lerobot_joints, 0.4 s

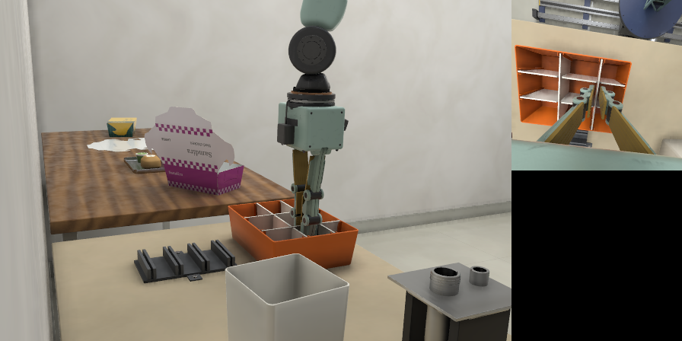R joints 33 45 122 0 12 -33, 569 -343 70, 1 0 -100, 1 100 0, 14. Torso joints 161. Camera 1046 491 396, -39 -89 -22, -92 40 1
{"j1.pos": 32.5, "j2.pos": 44.9, "j3.pos": 122.5, "j4.pos": 0.4, "j5.pos": 12.3, "j6.pos": -32.5, "grip.pos": 8, "t1.pos": 161.2}

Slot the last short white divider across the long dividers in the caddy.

{"j1.pos": 32.5, "j2.pos": 44.8, "j3.pos": 122.5, "j4.pos": 0.5, "j5.pos": 12.4, "j6.pos": -32.6, "grip.pos": 10, "t1.pos": 161.2}
